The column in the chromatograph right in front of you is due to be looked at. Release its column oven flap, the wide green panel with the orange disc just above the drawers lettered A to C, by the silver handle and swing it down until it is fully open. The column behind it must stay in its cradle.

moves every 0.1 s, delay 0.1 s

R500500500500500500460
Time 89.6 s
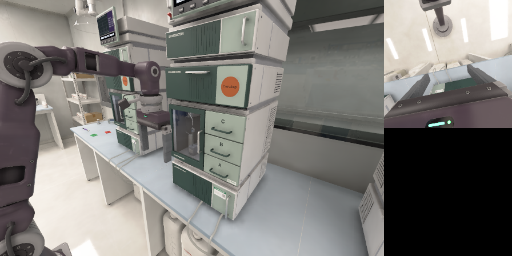C519 R471562367500600500424500566110e427494323

R500498501502502501460
R501496503506505502460
R503492505510509503460
R505488507513511504460
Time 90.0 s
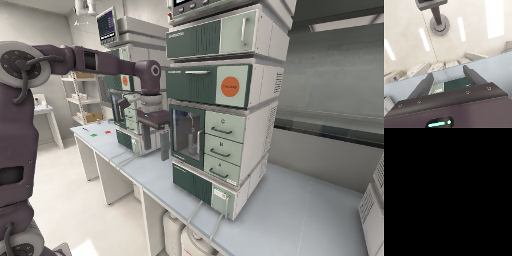C519 R472560368498600507429493570070e427494321

R507482510515513505472
R508478511516513505500
R509476511516514505500
R510474512516514505500
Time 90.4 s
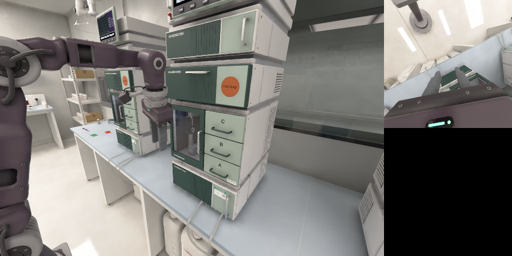C519 R474553372495596526441476577042e427493319

R512471513516513506500
R513469514516513505500
R514467515516513505500
R514466515516513505500
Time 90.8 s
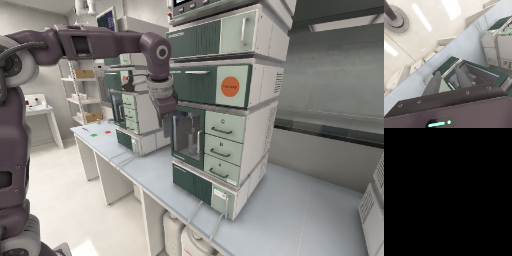C519 R479542377495588547459455579042e428493317

R515465514516513505500
R516464515516514505500
R516464515516514506500
R517463516516513506500
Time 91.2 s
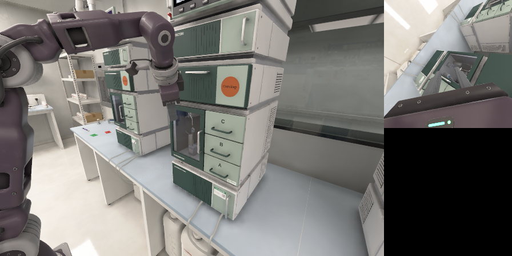C519 R486526383501574567479434573042e431493316

R517463515516513505500
R517464515516514505500
R517465515516514505500
R517466515517514505500
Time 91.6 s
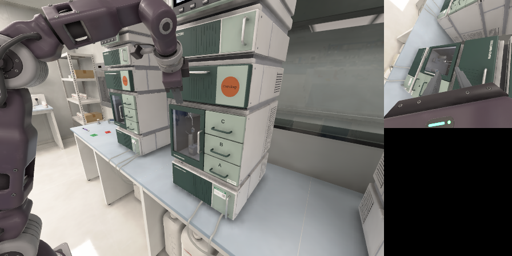C519 R493511389510558580497419559042e432494316

R516469514517514504500
R515470513516514504500
R514473513515513505500
R513476512515512505500
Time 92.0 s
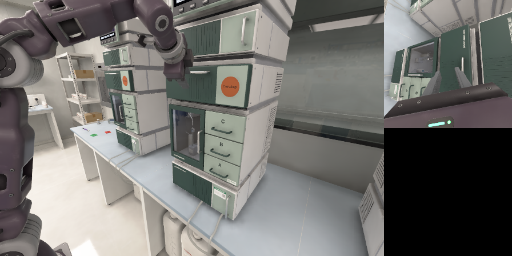C519 R499499394522541588512409540042e430493315

R510482509513511504500
R507487507510509502500
R504493504506506501500
R502497502
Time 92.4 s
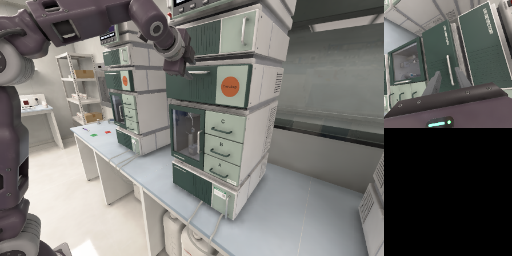C519 R502493397531530590519405525042e428493314

hold
R500500500501500500500
hold
hold
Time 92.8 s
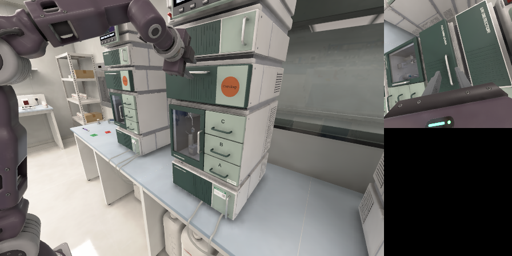C519 R502493397532529590520405523042e427492313

R504503509503500497500
R508505517507500494500
R510506520508501493500
R508504518506501495460
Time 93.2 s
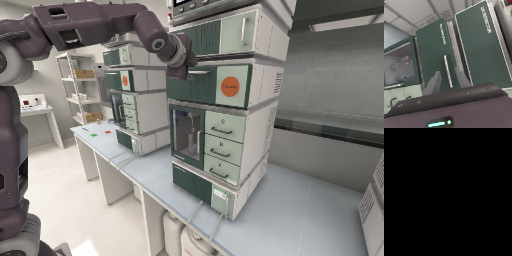C519 R505495402534520592514402516042e428493314

R505503512503500497460
R502502507502500499460
R501500502501500499460
hold
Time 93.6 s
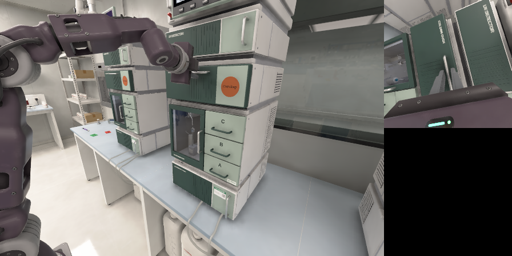C519 R506495406535516592512401513009e430493315

hold
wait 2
R498501497
R495502493501500499500
R490505487503500498500
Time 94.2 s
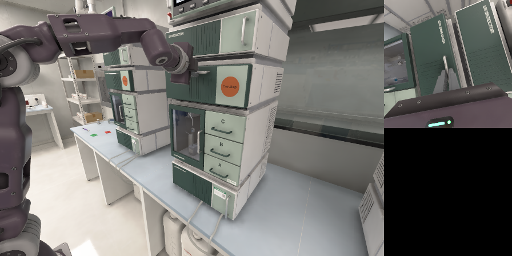C519 R506495405535515592511401513008e429493315

R485508482504500497500
R482514478504500497500
R480519477505499496500
R480526477506499496500
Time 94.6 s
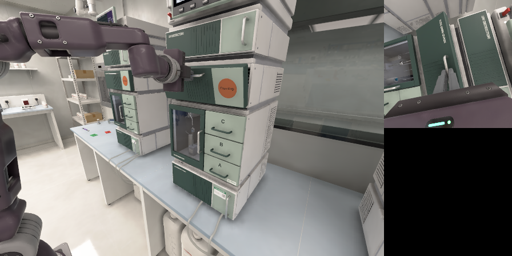C519 R499500397536506593503400505008e421491307

R481531479506499496500
R484536483506499496500
R488538487506499496500
R492535492505499497500
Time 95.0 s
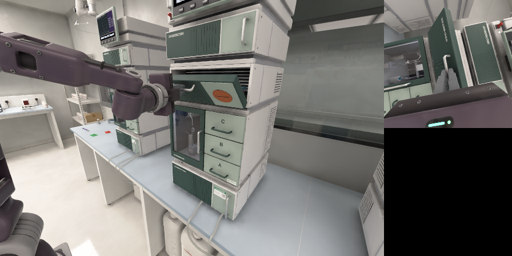C519 R492513390537494593495400495008e418491304

R496532496505499497500
R498528499504498498500
R500524501504499498500
R501518502503499499500
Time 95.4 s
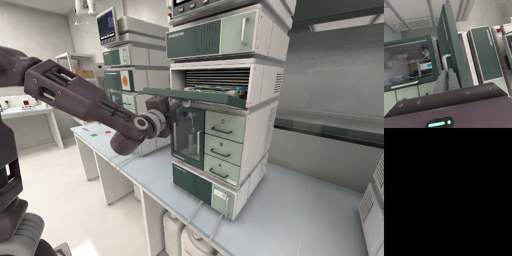C519 R491523388536487592490401490008e424491307

R501513503502499499500
R501508502502499500500
R501506502
hold
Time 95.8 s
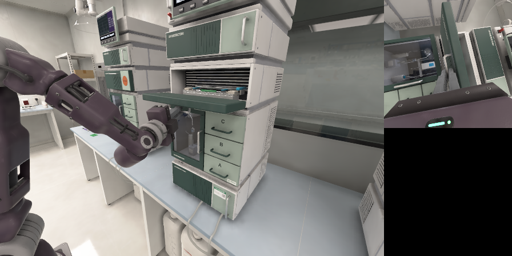C519 R491528388536483592488402487008e430493310

hold
R500500500500500500500
hold
hold
hold
R500500500500500500510
R500500500500500500506
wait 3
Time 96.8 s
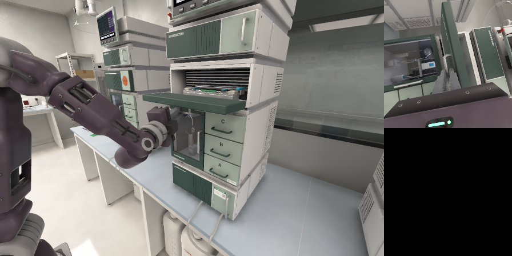C519 R491528388536483592487402487017e431493311

R497501492500499501500
R493504482500499501540
R489506469498499503540
R486508462494500505540
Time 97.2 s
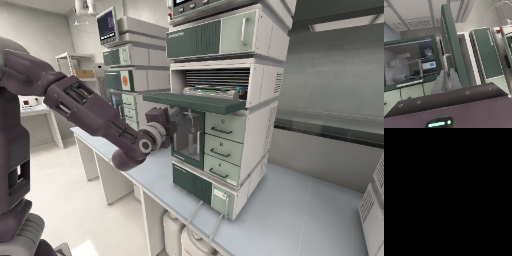C519 R490529384535484592489401487014e429492308

R486507462492500507540
R488506469492500507540
R493504479493500506540
R495503487495500504540
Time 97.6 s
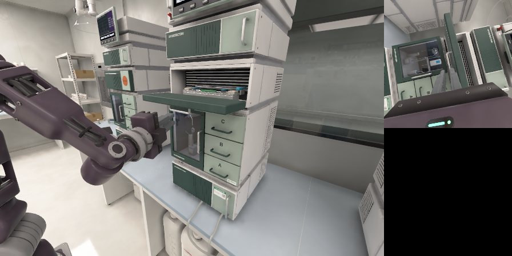C519 R485531371536494593496400495014e419491303

R498502494497500502540
R499501498499500501540
R500500499500500500540
R500500500500500500540
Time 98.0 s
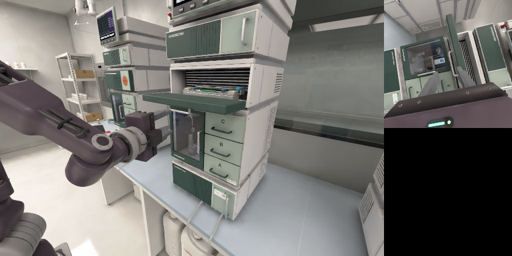C519 R483532368536500593500400500062e415491301

R500500500500500500538
hold
hold
hold
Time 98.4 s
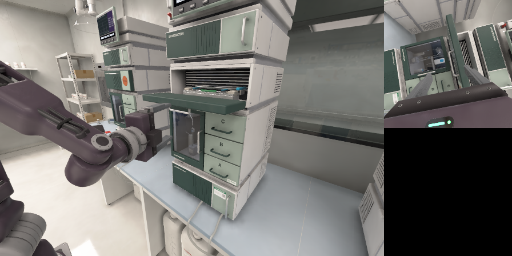C519 R483532368536500593500400500108e415491301

hold
hold
hold
hold
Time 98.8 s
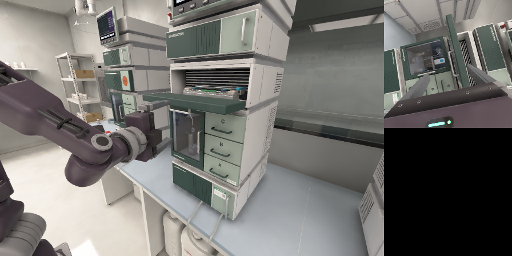C519 R483532368536500593500400500110e415491301

hold
hold
hold
hold
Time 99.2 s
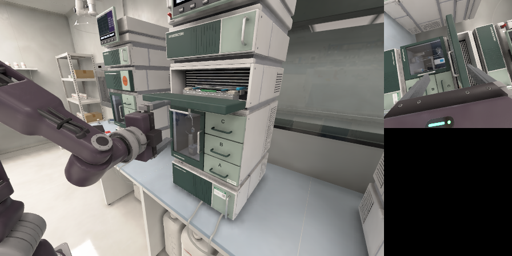C519 R483532368536500593500400500110e415491301

done
